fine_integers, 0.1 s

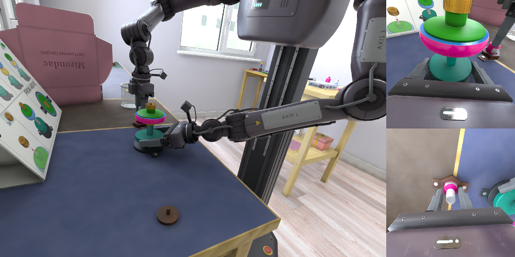R 396 -290 900, -1 1 -100, -2 100 1, 35. L 442 -126 878, 60 -74 -31, -78 -63 0, 93. Base. Camera 720 385 1173, -61 -68 -40, -77 62 12
39557,-29045,89982,262,-31362,-156,3522,44154,-12587,87755,19884,-9524,14409,9257,0,0,0

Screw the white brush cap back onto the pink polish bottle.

39621,-29033,90009,235,-31369,-144,3522,44153,-12683,87757,19885,-9532,14402,10673,-1,3,2
